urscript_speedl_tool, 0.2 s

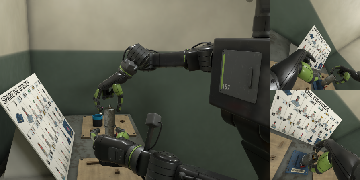R -90 259 905, 1 100 0, -100 1 9, 51, tips 15 13 125, 24 79 125, 6 79 126, -10 40 63, -22 39 57. L -69 253 656, -15 0 99, 99 0 15, 25, tips 15 -19 124, 15 -74 125, 7 -43 74, -10 -40 66, -21 -39 59. Base. Camera 415, 0 20 98, 100 -2 0

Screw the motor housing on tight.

speedl(in_tool([0.000, 0.000, 0.000, 0.00, 0.00, 0.00]), a=5) # right
rq_move(123) # right
set_thumb([0.000, 0.000, 0.000]) # right
set_index([0.000, 0.000, 0.000]) # right
set_middle([0.000, 0.000, 0.000]) # right
set_ring([0.000, 0.000, 0.000]) # right
set_little([0.000, 0.000, 0.000]) # right
speedl(in_tool([0.000, 0.000, 0.000, 0.00, 0.00, 0.00]), a=5) # left
rq_move(190) # left
set_thumb([0.000, 0.000, 0.000]) # left
set_index([0.000, 0.000, 0.000]) # left
set_middle([0.000, 0.000, 0.000]) # left
set_ring([0.000, 0.000, 0.000]) # left
set_little([0.000, 0.000, 0.000]) # left
set_base([0.000, 0.000, 0.00])
